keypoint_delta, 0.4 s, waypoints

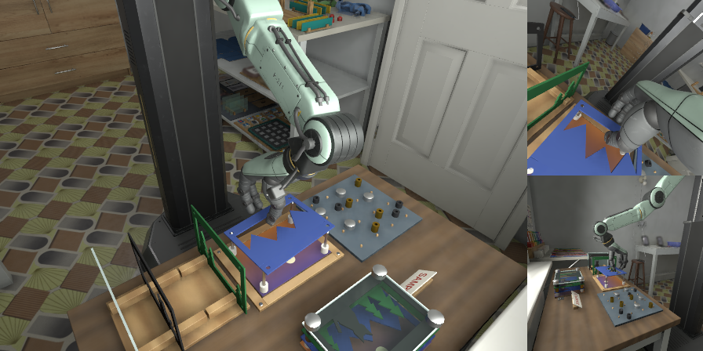R 1 493 520, -2 100 3, -65 -3 76, 30, tips 19 32 149, 31 81 150, 8 81 150, -13 48 79. Base. Camera 1304, 0 61 79, 100 -1 0

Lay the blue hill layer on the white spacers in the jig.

R499506500498499504504499497t500501500i500499500m500499500r500500499 B500500500
